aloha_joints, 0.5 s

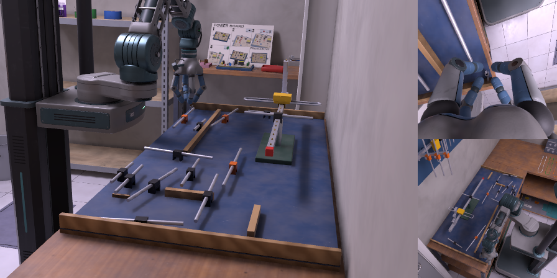R joints 20 -102 29 103 0 48 -36, 273 334 62, 0 0 -100, -46 89 0, 31, tips 0 -25 157, 25 0 157, 0 25 157, -25 0 157. Torso joints 584. Base. Camera 696 -1388 445, -18 94 -29, 98 20 3
[0.355, -1.782, 0.502, 1.801, 0.004, 0.836, -0.631, 0.19, 0.000, -0.025, 0.157, 0.025, 0.000, 0.157, 0.000, 0.025, 0.157, -0.025, 0.000, 0.157, 0.584, 0.000, 0.000, 0.000]

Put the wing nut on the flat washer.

[0.358, -1.769, 0.514, 1.822, 0.003, 0.804, -0.822, 0.14, 0.000, -0.020, 0.156, 0.019, 0.000, 0.156, 0.000, 0.020, 0.156, -0.019, 0.000, 0.156, 0.584, 0.000, 0.000, -0.001]
